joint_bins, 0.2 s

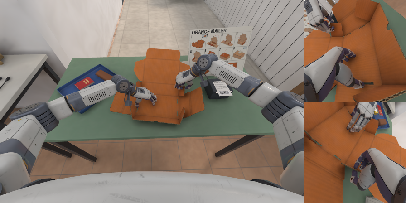R joints 62 38 -70 77 85 -64 -56, 613 -182 846, 14 -19 -97, 12 98 -17, 0, tips 17 34 107, 19 54 108, 6 44 74, -10 40 66, -21 39 59. L joints 53 32 -74 88 77 -50 -30, 530 43 796, 1 0 -100, -25 97 0, 87, tips 12 0 125, 21 -98 126, 4 -106 124, -12 -98 122, -28 -96 106. Torso joints 703. Base. Head 0 55. Camera 119 -1 1405, 58 0 -81, 0 -100 0

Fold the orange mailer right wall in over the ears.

128 128 128 129 128 128 128 0 128 132 126 128 124 125 128 128 127 128 128 127 128 128 127 128 128 128 128 128 128 128 241 128 128 128 128 128 128 128 128 128 128 128 128 128 128 128 128 128 128 128 128 128
